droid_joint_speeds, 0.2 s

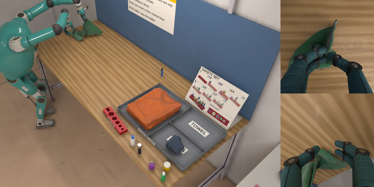R joints 122 27 -77 79 -79 82 97, 484 113 168, 5 14 -99, -95 32 -1, 35, tips 0 -27 146, 12 26 147, -12 26 147. L joints 110 61 -71 70 -94 89 -39, 658 274 200, 25 6 -97, 30 -95 1, 0, tips 0 8 144, 12 -8 146, -12 -8 145. Torso joints 427. Base. Camera 535 -2306 1488, 19 71 -68, 96 -27 -1

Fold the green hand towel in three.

[0.00, 0.00, 0.00, 0.00, 0.00, 0.00, 0.00, 0.72, 0.000, 0.000, 0.000, 0.000, 0.000, 0.000, 0.000, 0.000, 0.000, 0.00, 0.00, 0.00, 0.00, 0.00, 0.00, 0.00, 1.00, 0.000, 0.000, 0.000, 0.000, 0.000, 0.000, 0.000, 0.000, 0.000, 0.000, 0.000, 0.000, 0.00]
